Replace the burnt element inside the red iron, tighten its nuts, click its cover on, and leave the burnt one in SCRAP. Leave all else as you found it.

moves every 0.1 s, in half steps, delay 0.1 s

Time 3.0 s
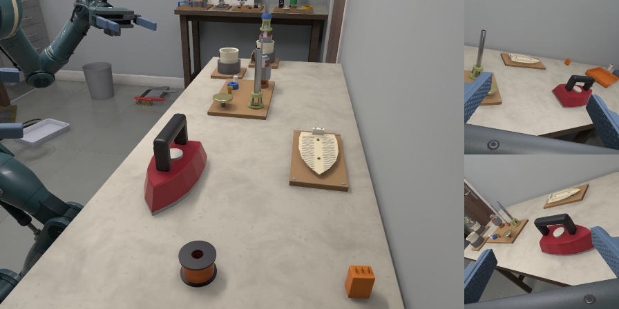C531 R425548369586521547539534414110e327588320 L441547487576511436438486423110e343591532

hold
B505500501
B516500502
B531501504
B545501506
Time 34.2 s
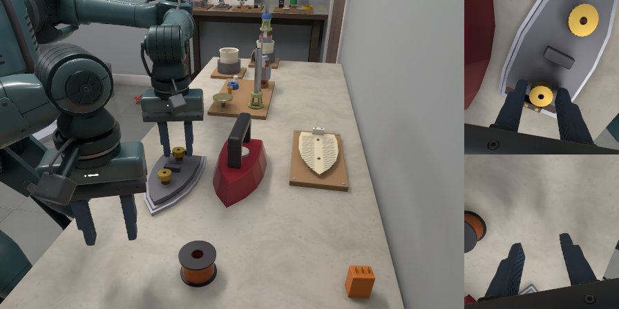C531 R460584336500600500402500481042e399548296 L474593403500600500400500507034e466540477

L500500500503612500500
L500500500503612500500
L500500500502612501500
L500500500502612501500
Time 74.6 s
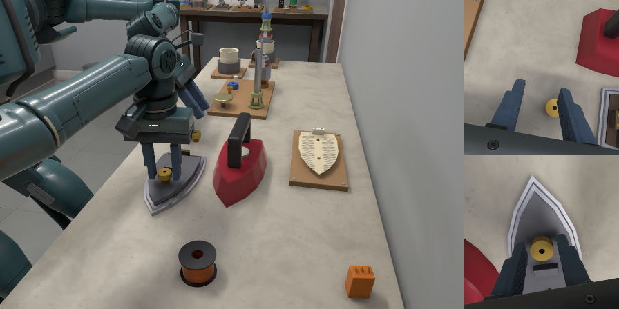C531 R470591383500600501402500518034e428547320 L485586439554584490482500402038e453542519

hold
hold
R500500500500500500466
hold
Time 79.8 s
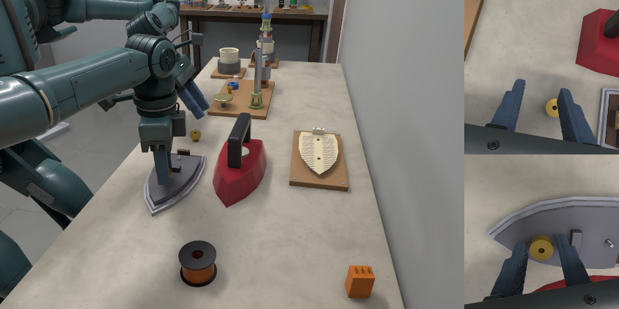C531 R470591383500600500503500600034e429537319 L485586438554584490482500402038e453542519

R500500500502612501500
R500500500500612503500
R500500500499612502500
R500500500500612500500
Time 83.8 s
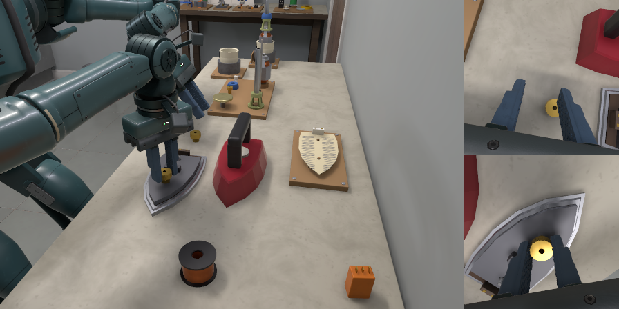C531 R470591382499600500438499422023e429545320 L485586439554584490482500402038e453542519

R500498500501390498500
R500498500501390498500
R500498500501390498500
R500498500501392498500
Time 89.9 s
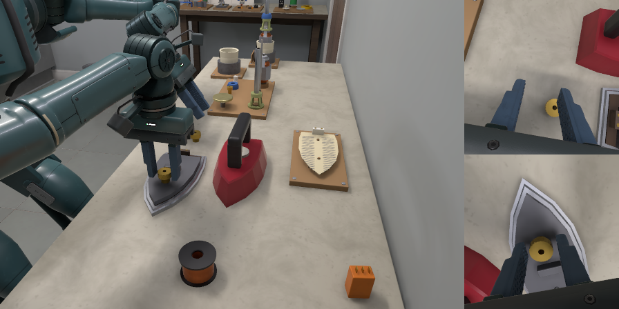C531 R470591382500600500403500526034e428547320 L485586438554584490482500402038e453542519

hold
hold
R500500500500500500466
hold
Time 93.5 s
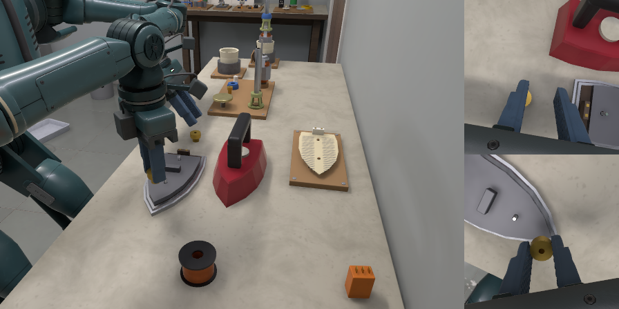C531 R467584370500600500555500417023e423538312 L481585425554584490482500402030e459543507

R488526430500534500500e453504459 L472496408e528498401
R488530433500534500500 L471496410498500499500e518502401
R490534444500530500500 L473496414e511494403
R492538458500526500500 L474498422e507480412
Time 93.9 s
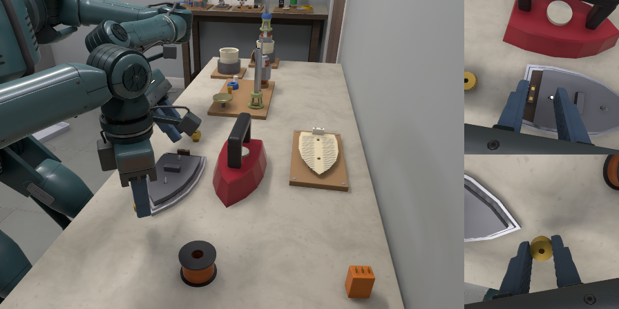C531 R465590356500600500532500405023e413539303 L475585405555583490482500402030e465544485

R495536476500518500500 L480496437e504476432
R499530492500510500500 L485498453498502499500
R500518500 L491500476
R500506500
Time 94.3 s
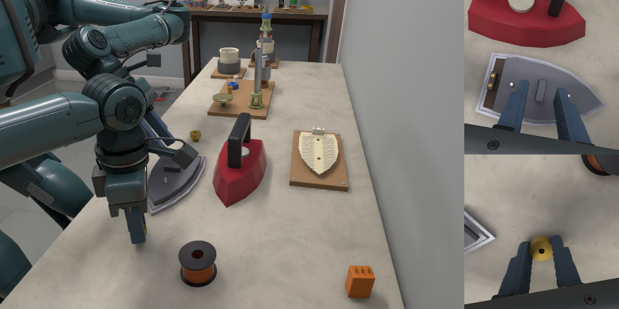C531 R464597351500600500521500402024e409542300 L471584393556582489481500402030e466541470

L500500500500500500500
hold
R500502500500500500514 L503502500
L508510499
L513522500
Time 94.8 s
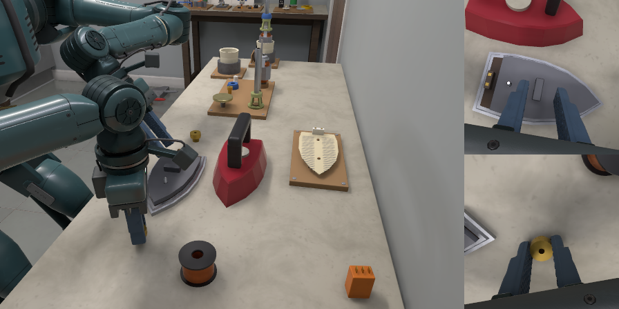C531 R464597351500600500520500402024e409542300 L471584393556582489481500402030e466541469

L513532500
L513536500501498498500
L508534499
R500496500 L501528498500500500470
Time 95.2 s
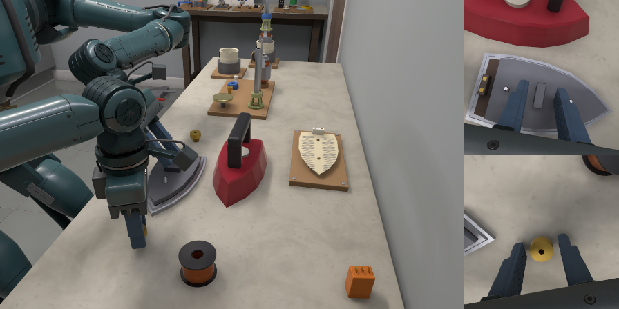C531 R464598351500600500521500402037e409542300 L474590393556582490482500402030e465544470

R500484500 L500516500
R500472500498502499500
R503474500499506492500
R504484498498510486500 L500500500
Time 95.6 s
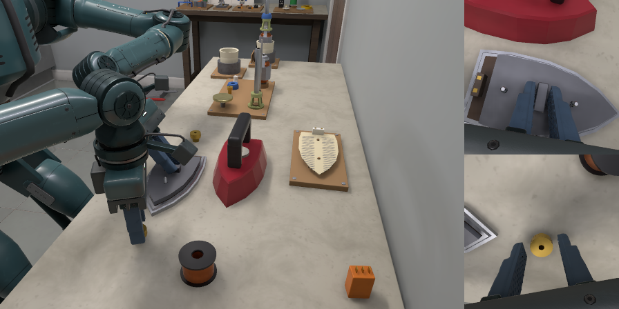C531 R464594351500600500520500402037e409541300 L474594392556582490482500402012e465546470

R505488494497516478500
R506486489496520472500
R505486486497520470500
R505486486500520470500
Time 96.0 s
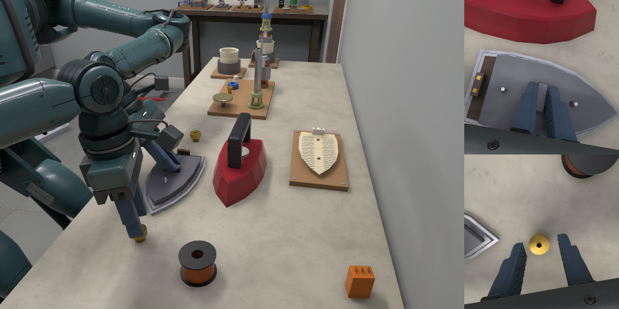C531 R465591350516599497509495401037e405540297 L474594392556582490482500402011e465546470

R505486486500520470500
R505486486500520470500
R505484486503518470500
R504486488503516472500
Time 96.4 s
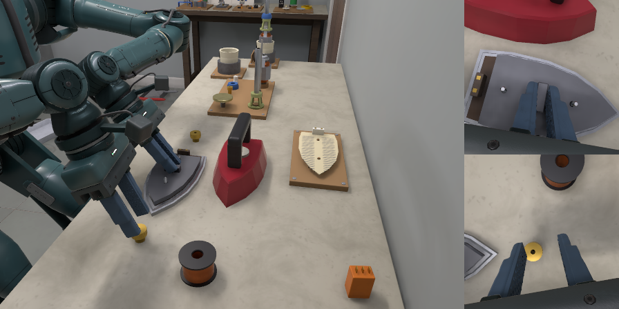C531 R466588347537593493493495400037e397540294 L474594392556582490482500402011e465546470

R503488490503514477500
R503492492502510481500
R502496497500506490500
hold
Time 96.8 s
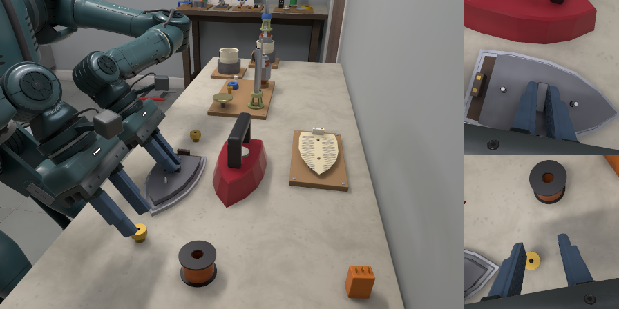C531 R467585345552585491482500402037e391541291 L474594392556582490482500402011e465546470

R500500500500500500500
hold
hold
L500482500
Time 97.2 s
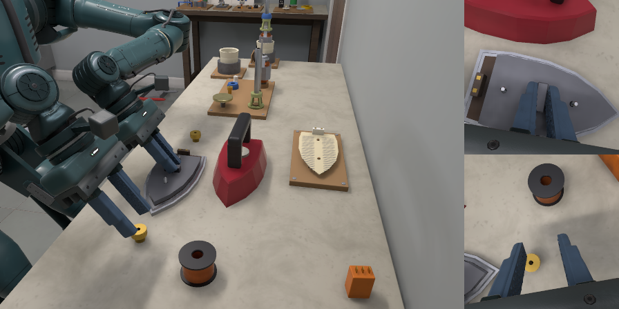C531 R467585345553584490481500402037e391541291 L474594392556582490482500402011e465546470

L500464500
L503444502
L505434506
L522426524
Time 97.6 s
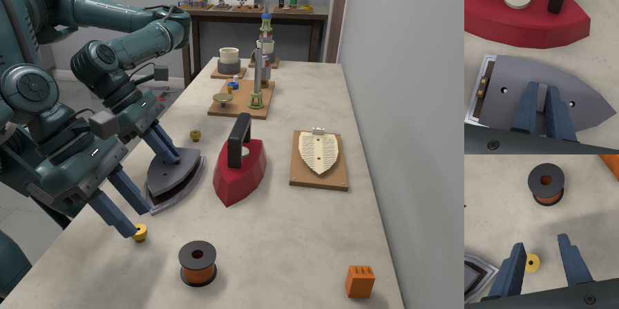C531 R467585345553584490481500402037e391541291 L474588393556582490482501402011e466543470

L540428543
L561444562
L571464572
L574486577
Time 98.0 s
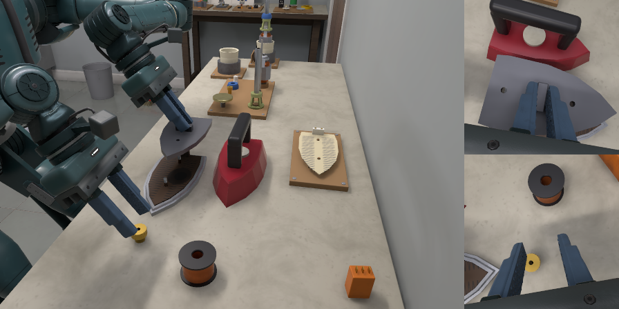C531 R467585345553584490481500402037e391541291 L482574401556582490482500402011e467536480

L574500577
L574516577
L571528575501502498500e478508571
L567546571e477512563
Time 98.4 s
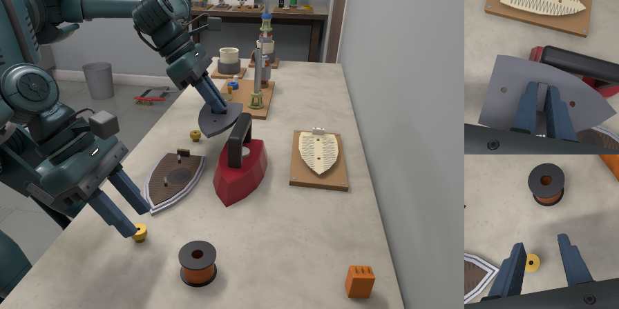C531 R467585345553584490481500402037e391541291 L499575418556582489482500402011e464536498

L561556562
L546568548
L531570532
L515562517
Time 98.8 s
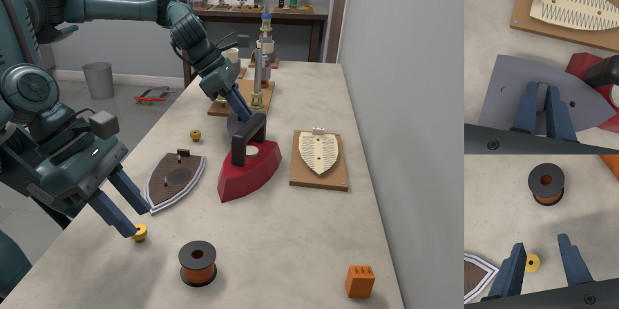C531 R467585345553584490481500402037e391541291 L512587431556582489481500402012e459540509

L507564510
L498548499
hold
hold
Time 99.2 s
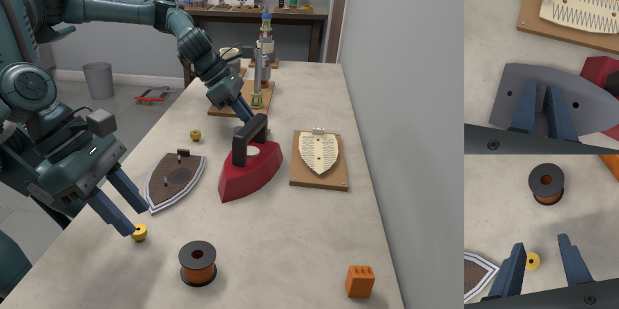C531 R467585345554584490481500402037e391541291 L515592434559580487481499402014e457543511

hold
L494534498
L494520498
L494506498
L494492498
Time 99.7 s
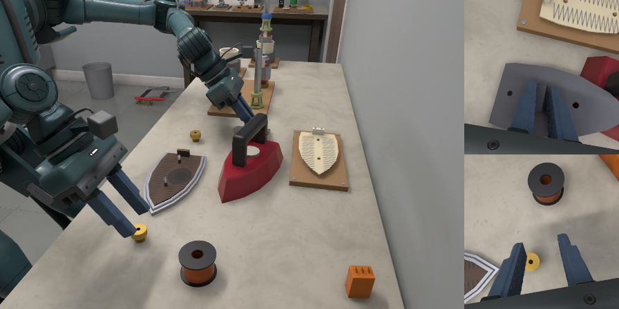C531 R467585345553584490481500402037e391541291 L515592434558580488481499402014e458543511

L494476498
L495464496
L497462498e504476498
L496464499
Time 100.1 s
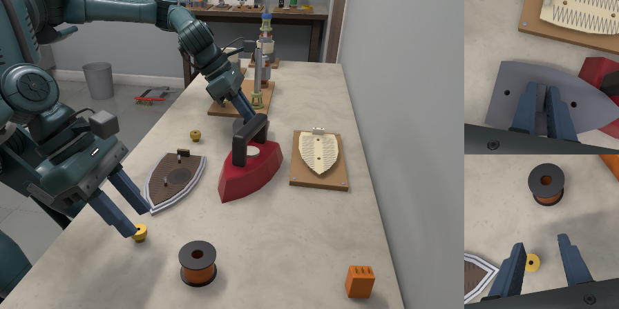C531 R467585345553584490481500402037e391541291 L514588434556582490481500402012e458541510

L491468506
L481476511
L466498524
L453516532
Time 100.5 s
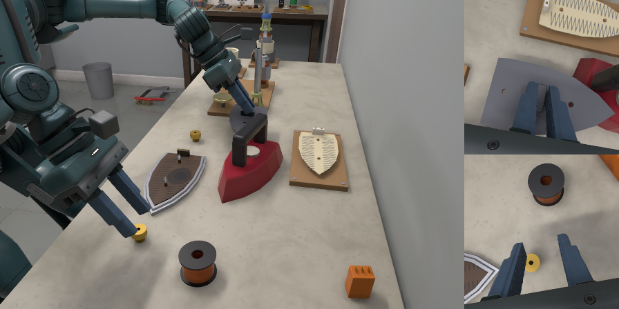C531 R467585345553584490481500402037e391541291 L512582435556582490481501402011e458538512

L453522532
L461518525
L476508515
hold
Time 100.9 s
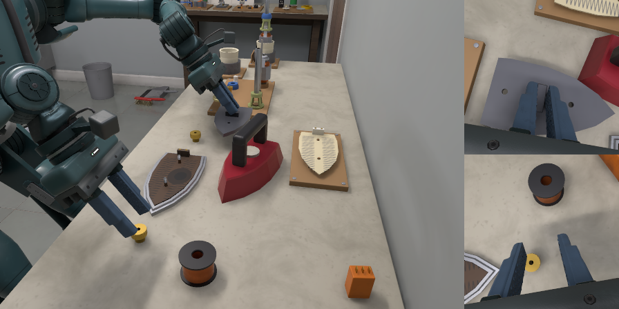C531 R467585345553584490481500402037e391541291 L503586441556582490481501402011e453540519

hold
hold
hold
L500518500500502497500
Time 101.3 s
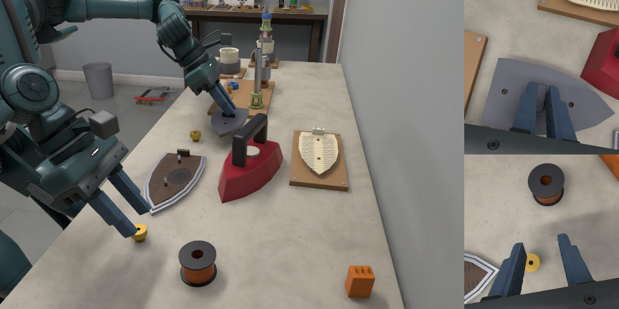C531 R467585345553584490481500402037e391541291 L502587442556582490481501402011e453540520

L500536500499502494500
L499544502501500496500
L500536500501500496500e500510497
L498520499
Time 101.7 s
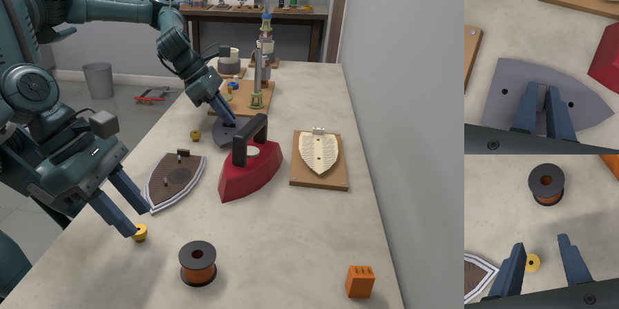C531 R467585345553584490481500402037e391541291 L502594442558581490480502402011e452543520

hold
hold
hold
R501488521500500500484 L500500500500500500514
R504476544
